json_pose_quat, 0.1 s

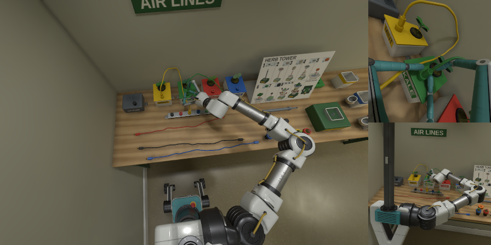R 820 -78 107, 77 48 -42, 60 -77 22, 26, tips 0 -21 167, 16 10 166, -15 11 167. Base. Camera 315 -14 848, 36 -4 -93, -12 -99 0
{"arm": {"position": [0.820, -0.078, 0.107], "rotation": [0.084, -0.776, -0.329, -0.532], "gripper": 0.026, "thumb": [0.000, -0.021, 0.167], "index": [0.016, 0.010, 0.166], "middle": [-0.015, 0.011, 0.167]}, "base": [0.000, 0.000, 0.000]}

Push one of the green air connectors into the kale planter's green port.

{"arm": {"position": [0.821, -0.079, 0.105], "rotation": [0.084, -0.777, -0.329, -0.530], "gripper": 0.039, "thumb": [0.000, -0.025, 0.167], "index": [0.024, 0.013, 0.168], "middle": [-0.023, 0.012, 0.168]}}
